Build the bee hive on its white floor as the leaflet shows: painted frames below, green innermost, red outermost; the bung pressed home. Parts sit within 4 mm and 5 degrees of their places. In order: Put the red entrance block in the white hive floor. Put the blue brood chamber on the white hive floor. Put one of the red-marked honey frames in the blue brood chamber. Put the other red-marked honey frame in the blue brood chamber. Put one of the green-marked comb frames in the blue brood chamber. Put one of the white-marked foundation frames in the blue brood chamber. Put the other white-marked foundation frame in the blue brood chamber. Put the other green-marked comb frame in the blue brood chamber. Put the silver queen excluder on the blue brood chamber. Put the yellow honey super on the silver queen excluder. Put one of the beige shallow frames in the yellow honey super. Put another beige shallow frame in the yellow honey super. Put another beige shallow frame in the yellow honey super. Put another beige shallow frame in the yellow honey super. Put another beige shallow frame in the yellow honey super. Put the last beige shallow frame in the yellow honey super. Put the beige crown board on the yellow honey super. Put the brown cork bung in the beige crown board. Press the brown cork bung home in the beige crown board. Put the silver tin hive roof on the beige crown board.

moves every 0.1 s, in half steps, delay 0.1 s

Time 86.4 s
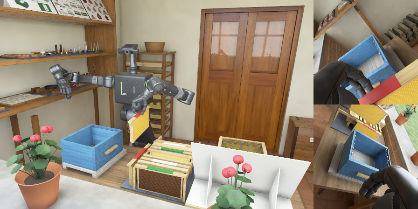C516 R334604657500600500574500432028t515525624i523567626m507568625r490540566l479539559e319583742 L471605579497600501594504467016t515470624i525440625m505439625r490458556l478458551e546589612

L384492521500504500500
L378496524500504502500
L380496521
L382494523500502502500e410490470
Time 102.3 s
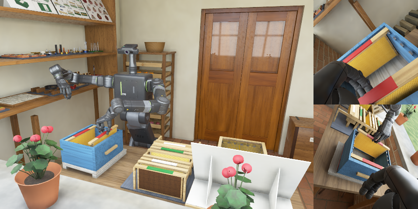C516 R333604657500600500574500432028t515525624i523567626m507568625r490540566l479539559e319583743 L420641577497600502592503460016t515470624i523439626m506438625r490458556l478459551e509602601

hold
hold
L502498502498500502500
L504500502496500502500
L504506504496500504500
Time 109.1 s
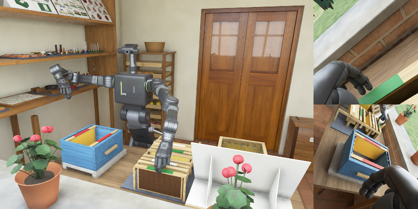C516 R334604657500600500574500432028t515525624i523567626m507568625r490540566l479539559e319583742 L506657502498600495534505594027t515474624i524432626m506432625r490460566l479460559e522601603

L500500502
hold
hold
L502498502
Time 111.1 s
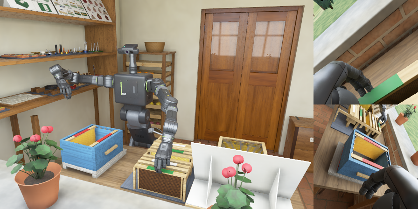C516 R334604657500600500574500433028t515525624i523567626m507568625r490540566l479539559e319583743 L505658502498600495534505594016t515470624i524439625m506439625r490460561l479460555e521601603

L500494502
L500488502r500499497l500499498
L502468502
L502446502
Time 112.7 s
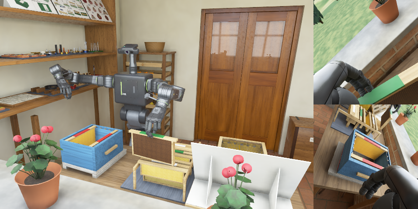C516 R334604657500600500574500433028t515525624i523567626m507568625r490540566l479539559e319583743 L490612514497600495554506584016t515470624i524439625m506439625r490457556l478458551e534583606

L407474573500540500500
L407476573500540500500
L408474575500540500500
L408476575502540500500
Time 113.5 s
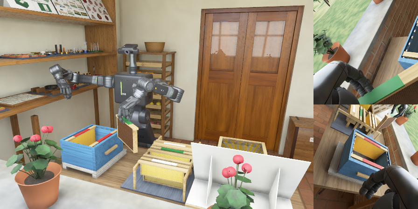C516 R334604657500600500574500433028t515525624i523567626m507568625r490540566l479539559e319583742 L454605541495600497589506545016t515470624i524439625m506439625r490457556l478458551e529584604

L408496575502540500500e454500487
L409498572500540500500e450502487
L408498575500540500500e442502486
L408498575500540502500e440502489
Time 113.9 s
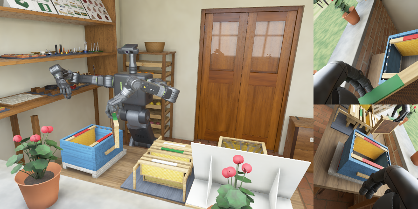C516 R333604657500600500574500433028t515525624i523567626m507568625r490540566l479539559e319583743 L436605555495600498598505520016t515470624i524439625m506439625r490457556l478458551e519584601

L409496572500540502500
L409496572500540500500
L410496574500540500500
L410498574500540500500
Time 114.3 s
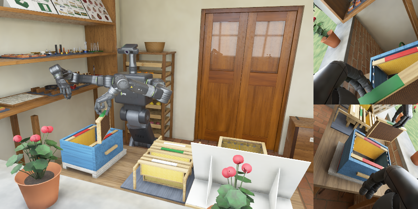C516 R333604657500600500574500433028t515525624i523567626m507568625r490540566l479539559e319583743 L418605569495600499600505493016t515470624i524439625m506439625r490457556l478458551e505584599

L411498572500538500500
L417502568500536502500e414496506
L430512558500532502500e431502510
L450528542500524500500e445506508
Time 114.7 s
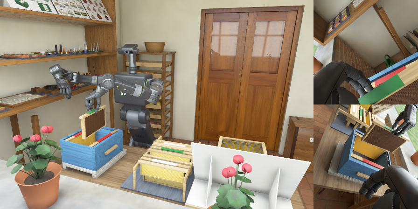C516 R333604657500600500574500432028t515525624i523567626m507568625r490540566l479539559e319583743 L400605582495600501595505468016t515470624i524439625m506439625r490457556l478458551e490584600

L471550527500514500500
L487568513
L498584504500502502500
L502590502
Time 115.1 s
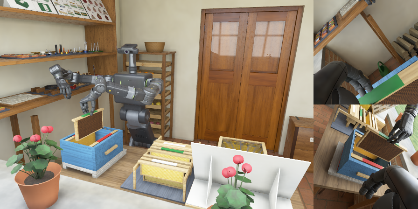C516 R333604657500600500574500433028t515525624i523567626m507568625r490540566l479539559e319583743 L394616587495600501592505460016t515470624i524439625m506439625r490457556l478458551e487591601

L504592502
L504586502e506544503
L502572500e502534504
L502554500e502524504
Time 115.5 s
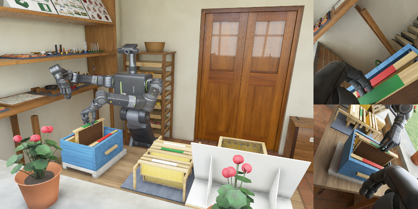C516 R333604657500600500574500432028t515525624i523567626m507568625r490540566l479539559e319583743 L394634587495600502591506460016t515470624i524439625m506439625r490457556l478458551e488600602

L502536502
L504520502
L504508502
hold
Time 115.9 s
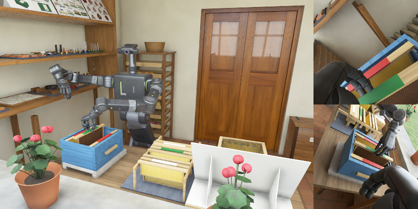C516 R333604657500600500574500432028t515525624i523567626m507568625r490540566l479539559e319583742 L394641587495600502591506460016t515470624i524439625m506439625r490457556l478458551e489602602

hold
L502496502
hold
L502500502500500498500
L502504500502500498500
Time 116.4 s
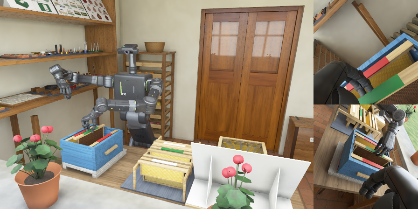C516 R333604657500600500574500432028t515525624i523567626m507568625r490540566l479539559e319583742 L394641587494600502591506460016t515470624i524439625m506439625r490457556l478458551e489602602

L502508500504498496500
L500514500
L500518502502498498500t504472489m499512495
L502520502
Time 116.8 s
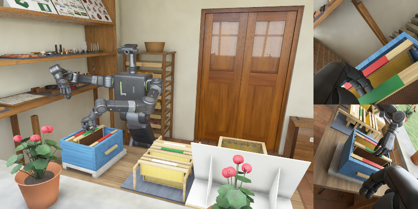C516 R333604657500600500574500432028t515525624i523567626m507568625r490540566l479539559e319583742 L394643586497600503592504461016t515470624i524439625m506439625r490457556l478458551e487603603

L504518502
L504514502
L502508500500500500500
hold
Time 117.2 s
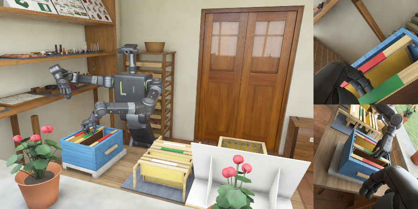C516 R333604657500600500574500433028t515525624i523567626m507568625r490540566l479539559e319583742 L394647586497600504592504461016t515470624i524439625m506439625r490457556l478458551e487605603

hold
hold
L504500502t503479493i497512496m500509497
Lt501493498i499504499m500503499
Lt500501500i500499500m500499500
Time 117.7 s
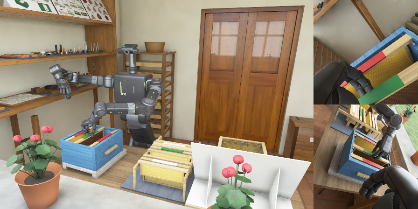C516 R333604657500600500574500432028t515525624i523567626m507568625r490540566l479539559e319583742 L394647586497600504592504461017t515471624i524439626m506438626r490457556l478458551e487605603

L502498502t500501500i501499500
L502496500t500501500i500498500m500498500
L502490500t500502500i500498500m500498500
L502484502t500504500i500495500m500495500r500501501l500501501
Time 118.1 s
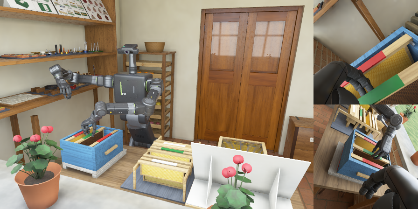C516 R333604657500600500574500432028t515525624i523567626m507568625r490540566l479539559e319583742 L394647586497600504592504461022t515473624i524437626m506436626r490457556l478458551e487605603

L502476502t500503500r500500503l500500503
L504464502t500501500i500497500r500501504l501502505
L504456502t500499500r500503505l501501503
L502466502i499500500r500502505l501502504
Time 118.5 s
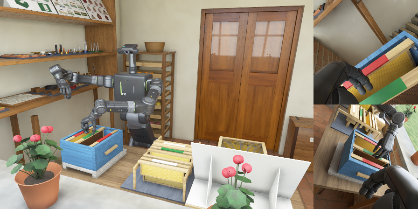C516 R333604657500600500574500433028t515525624i523567626m507568625r490540566l479539559e319583742 L394641586497600504592504461028t515475624i524432626m506432626r490459560l478460555e487602603

Lr500501505l501501504
Ll501501503
Lr500500502l500500502
L504498502r500500501
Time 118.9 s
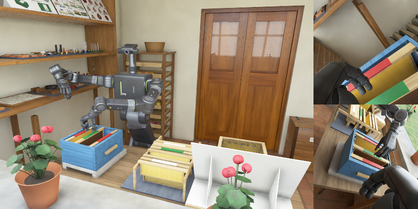C516 R333604657500600500574500432028t515525624i523567626m507568625r490540566l479539559e319583742 L394639586497600504592504461027t515475624i523433626m506432626r490460565l479461559e486601602

L512498499500498500500
L523496491500492498500
L546496479502484498500
L573496466502474496500e571494490
L596496455502464496500e598492491
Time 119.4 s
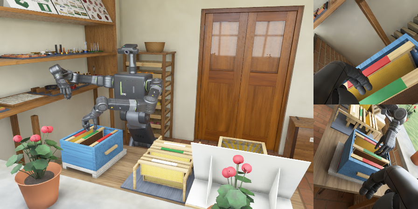C516 R333604657500600500574500432028t515525624i523567626m507568625r490540566l479539559e319583742 L399639584498600504595503468027t515475624i523433626m506432626r490460566l478461560e494601601

L605494452502460496500e600492495
L609496452503460494500e597492501
L609496450503460494500e591490506
L607496450501458494500e588488510
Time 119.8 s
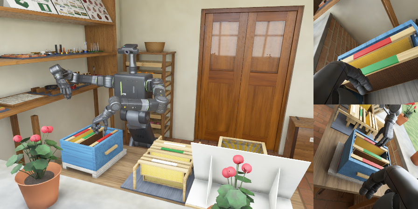C516 R334604657500600500574500433028t515525624i523567626m507568625r490540566l479539559e319583742 L419639575501600505600500493027t515475624i523433626m506432626r490460566l478461560e514600601

L607496448501458494500e584488515
L609496448501458494500
L609496450501460494500
L609498450501460494500
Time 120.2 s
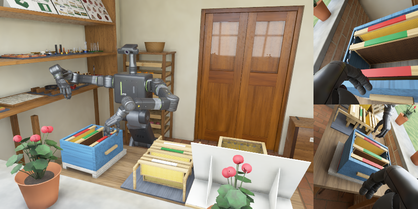C516 R333604657500600500574500432028t515525624i523567626m507568625r490540566l479539559e319583742 L439638565503600507598496521027t515475624i523433626m506432626r490460566l478461560e529598605

L609504450501460494500
L607510450501460494500
L605514450501460494500e551490525
L607514450501458494500e547488523
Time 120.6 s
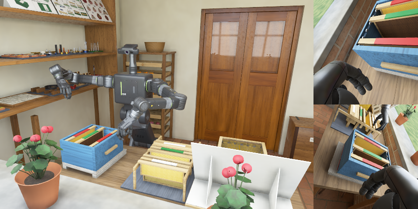C516 R334604657500600500574500432028t515525624i523567626m507568625r490540566l479539559e319583742 L460640555505599509588492546027t515475624i523433626m506432626r490460566l478461560e541597610

L609514448501458494500e541490522
L609514450501460494500e534492518
L607514450501460494500
L607514450501460494500
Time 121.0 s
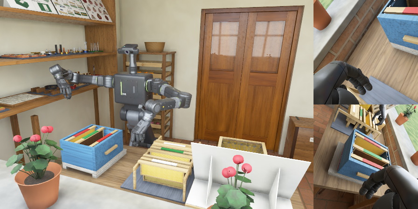C516 R334604657500600500574500433028t515525624i523567626m507568625r490540566l479539559e319583742 L481643545506599512572488568027t515475624i523433626m506432626r490460566l478461560e548595614

L607514450501460494500
L607514450501460494500
L605516450501458494500
L594520455501464494500
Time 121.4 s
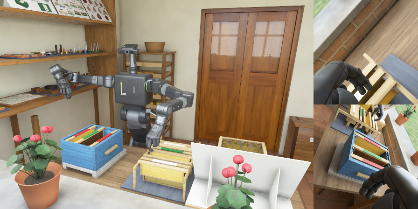C516 R334604657500600500574500432028t515525624i523567626m507568625r490540566l479539559e319583742 L501646536506599515551484585027t515475624i523433626m506432626r490460566l478461560e551595616

L577528465501470494500
L550530476500482496500
L525526489500490498500
L506516497
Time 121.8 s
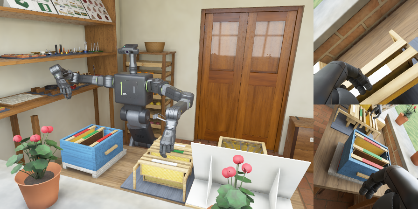C516 R334604657500600500574500432028t515525624i523567626m507568625r490540566l479539559e319583742 L515651529506598517535482592027t515475624i523433626m506432626r490460566l478461560e550596616

L500508502
hold
hold
hold
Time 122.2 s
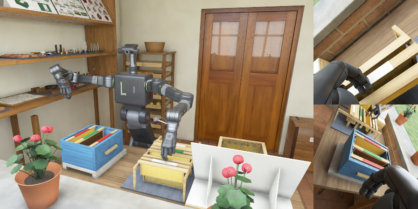C516 R334604657500600500574500432028t515525624i523567626m507568625r490540566l479539559e319583742 L515653529506598517534482592027t515475624i523433626m506432626r490460566l478461560e550597616

L498498502
R500498502 L498498504498500498500
L498502504
L500506504
L500508502
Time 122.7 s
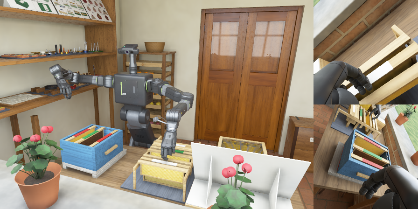C516 R334604657500600500574500433028t515525624i523567626m507568625r490540566l479539559e319583742 L515654530507598516534483593027t515475624i523433626m506432626r490460566l478461560e550597616

L500508502
L501506506
L503502510
L506500519
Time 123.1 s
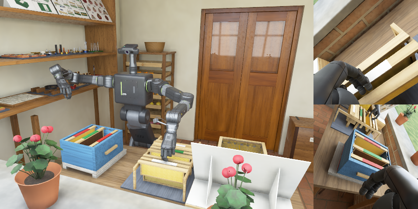C516 R334604657500600500574500432028t515525624i523567626m507568625r490540566l479539559e319583742 L515655530507598516534483592027t515475624i523433626m506432626r490460566l478461560e551598616

L511498525e524490517
L511498529
L511496525
L506492515
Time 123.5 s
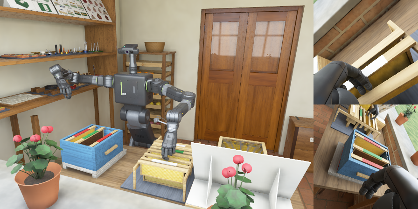C516 R334604657500600500574500432028t515525624i523567626m507568625r490540566l479539559e319583742 L516655534507599516534483593027t515475624i523432626m506432626r490460566l478461560e555596620

L500486502498500502500
L494484483492500503500
L488488467487500506500
L483494454479500508500
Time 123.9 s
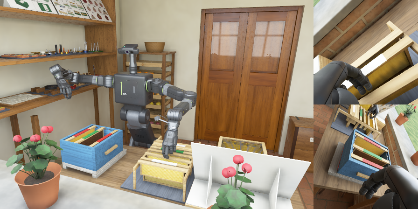C516 R334604657500600500574500433028t515525624i523567626m507568625r490540566l479539559e319583742 L516653534505599513534486593027t515475624i523432626m506432626r490460566l478461560e555596620

L480500448475500511500
L483502452475500509500
L486500463481500506500
L494500481
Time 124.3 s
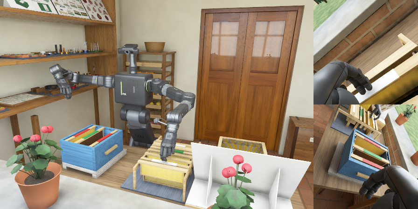C516 R334604657500600500574500432028t515525624i523567626m507568625r490540566l479539559e319583742 L513653523500600498534502594027t515475624i523432626m506432626r490460566l478461560e553598618

hold
hold
hold
L500500502
L500504502
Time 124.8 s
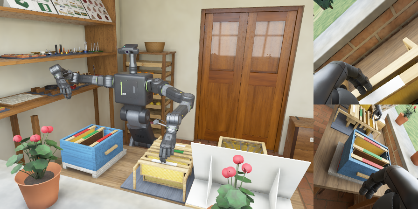C516 R334604657500600500574500432028t515525624i523567626m507568625r490540566l479539559e319583742 L512654522499600495534505594027t515475624i523432626m506432626r490460566l478461560e552599618

L500510502498500502500
L500512502
L502508502
L503504506
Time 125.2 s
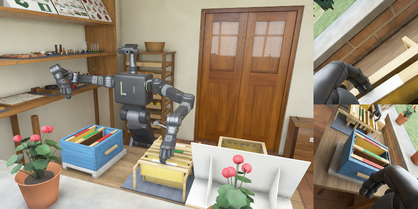C516 R334604657500600500574500432028t515525624i523567626m507568625r490540566l479539559e319583742 L512656522498600494534506594027t515475624i523432626m506432626r490460566l478461560e552600618

L503500510
L506502515
L506504515
L505506511
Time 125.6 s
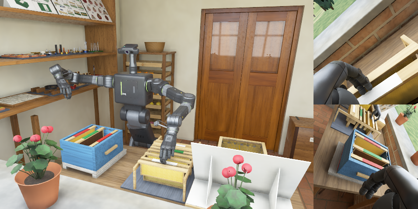C516 R334604657500600500574500432028t515525624i523567626m507568625r490540566l479539559e319583742 L513657524498600494534506594028t515475624i523432626m506432626r490460566l478461560e554600620

L503506506
L500506504
hold
L500500502
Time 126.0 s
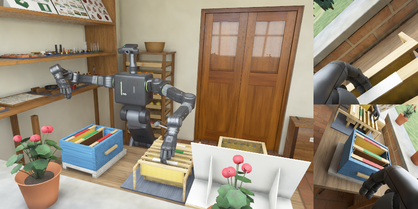C516 R334604657500600500574500432028t515525624i523567626m507568625r490540566l479539559e319583742 L513658524498600494534506594027t515475624i523432626m506432626r490460566l478461560e555600620

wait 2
Lt500495500i500506500m500506500
hold
Lt500495500i500506500m500506500
Lt501500500i500499500m500506500
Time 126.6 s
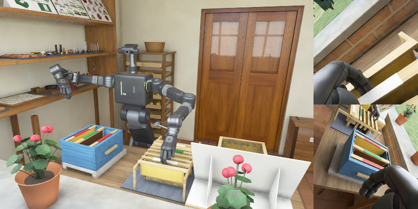C516 R334604657500600500574500432028t515525624i523567626m507568625r490540566l479539559e319583742 L513658524498600494534506594020t515472625i524437626m506437626r490460566l478461560e555600620

Lt501490497i499506498m500505498r500500499l501500499
Lt502479493i499511496m500509495r500500497l501500497
Lt503470489i498515495m499512493
Lt503472489r500500497l501500497
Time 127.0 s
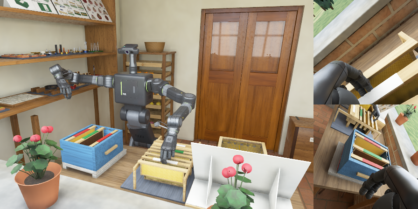C516 R334604657500600500574500432028t515525624i523567626m507568625r490540566l479539559e319583742 L513658524498600494534506594016t515470624i524439625m507438625r490460563l479461557e555600620

Lt503472489m499513494r500500497l501500497
hold
Li498515495r500500497l500500498
Lr500499497l500500498
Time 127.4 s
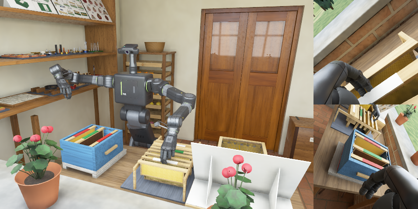C516 R334604657500600500574500432028t515525624i523567626m507568625r490540566l479539559e319583742 L513658524498600494534506594016t515469624i524438626m506438625r490460560l479461554e555600620

hold
Lr500499498l500499498
L500494502
L500486502
